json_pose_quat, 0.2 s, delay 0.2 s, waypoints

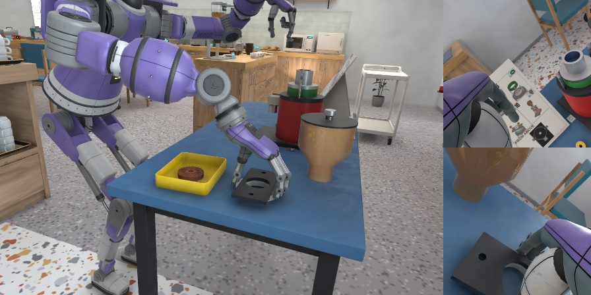R 674 -296 759, 0 0 -100, 100 6 0, 83, tips 15 -1 126, 22 97 126, 4 98 125, -13 95 122. L 541 276 1062, 0 0 -100, -99 16 0, 28, tips 16 -17 124, 15 -77 125, 6 -44 74, -10 -40 66. Base. Camera 844 -873 1057, -38 86 -34, 91 42 4
{"right": {"position": [0.674, -0.296, 0.759], "rotation": [0.000, 0.686, 0.728, -0.002], "gripper": 0.083, "thumb": [0.015, -0.001, 0.126], "index": [0.022, 0.097, 0.126], "middle": [0.004, 0.098, 0.125], "ring": [-0.013, 0.095, 0.122]}, "left": {"position": [0.541, 0.276, 1.062], "rotation": [0.000, -0.650, 0.760, 0.002], "gripper": 0.028, "thumb": [0.016, -0.017, 0.124], "index": [0.015, -0.077, 0.125], "middle": [0.006, -0.044, 0.074], "ring": [-0.010, -0.040, 0.066]}, "base": [0.000, 0.000, 0.000]}

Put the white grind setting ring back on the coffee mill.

{"right": {"position": [0.664, -0.272, 0.826], "rotation": [0.001, 0.689, 0.725, 0.000], "gripper": 0.068, "thumb": [0.015, 0.015, 0.127], "index": [0.020, 0.084, 0.127], "middle": [0.005, 0.090, 0.125], "ring": [-0.013, 0.094, 0.122]}, "left": {"rotation": [0.000, -0.648, 0.762, 0.002], "middle": [0.007, -0.044, 0.075], "ring": [-0.010, -0.041, 0.065]}, "base": [0.000, 0.000, 0.001]}
